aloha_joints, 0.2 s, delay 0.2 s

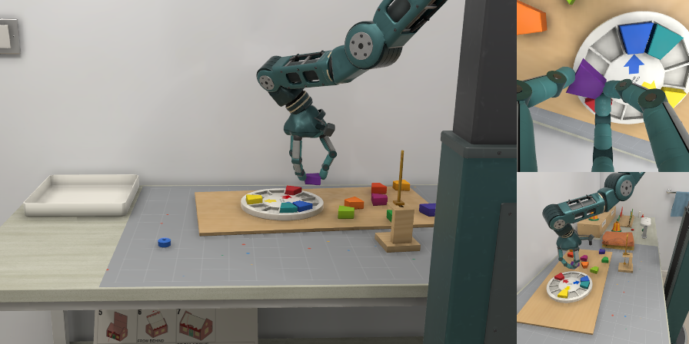R joints -46 36 44 -28 -110 -46, 408 272 89, -1 -1 -100, 1 100 -1, 24, tips 0 -42 153, 8 5 153, -8 5 153. Torso joints 782. Base. Camera -1004 432 497, 96 -4 -28, -3 -100 1
[-0.804, 0.620, 0.774, -0.487, -1.918, -0.801, 0.16, 0.000, -0.042, 0.153, 0.008, 0.005, 0.153, -0.008, 0.005, 0.153, 0.782, 0.000, 0.000, 0.000]

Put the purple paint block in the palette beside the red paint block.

[-0.832, 0.575, 0.860, -0.532, -1.898, -0.892, 0.06, 0.000, -0.029, 0.150, 0.002, 0.001, 0.149, -0.002, 0.001, 0.149, 0.782, 0.000, 0.000, 0.000]
